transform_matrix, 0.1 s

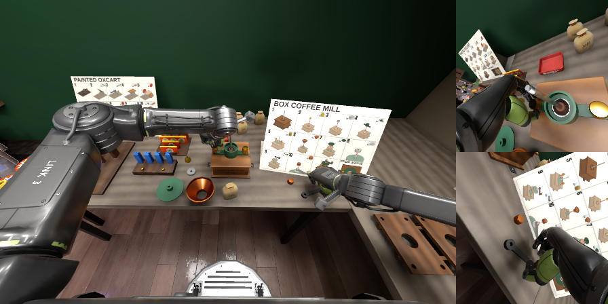R 409 -350 29, 10 -30 -95, 94 33 0, 16, tips 18 25 107, 17 68 108, 6 44 74, -10 40 66, -21 39 60. L 546 49 116, 0 0 -100, -86 -52 -1, 23, tips 13 -27 124, 24 -66 125, 6 -65 125, -10 -40 61, -21 -40 55. Base. Head 0 47. Camera 102 -2 557, 69 0 -73, 0 -100 0
right matrix: -0.314 0.944 0.105 0.409 0.894 0.331 -0.303 -0.350 -0.321 -0.001 -0.947 0.029; gripper: 0.016; thumb: 0.018 0.025 0.107; index: 0.017 0.068 0.108; middle: 0.006 0.044 0.074; ring: -0.010 0.040 0.066; little: -0.021 0.039 0.060
left matrix: 0.516 -0.857 0.004 0.546 -0.857 -0.516 0.004 0.049 -0.001 -0.006 -1.000 0.116; gripper: 0.023; thumb: 0.013 -0.027 0.124; index: 0.024 -0.066 0.125; middle: 0.006 -0.065 0.125; ring: -0.010 -0.040 0.061; little: -0.021 -0.040 0.055
base: 0.000 0.000 0.000
head: 0.004 0.813

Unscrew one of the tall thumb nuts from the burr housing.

right matrix: -0.313 0.944 0.105 0.409 0.894 0.330 -0.304 -0.350 -0.321 -0.002 -0.947 0.029; thumb: 0.017 0.026 0.107
left matrix: 0.044 -0.999 -0.004 0.546 -0.999 -0.044 0.004 0.050 -0.005 0.003 -1.000 0.115; gripper: 0.025; thumb: 0.013 -0.026 0.124; middle: 0.006 -0.066 0.125
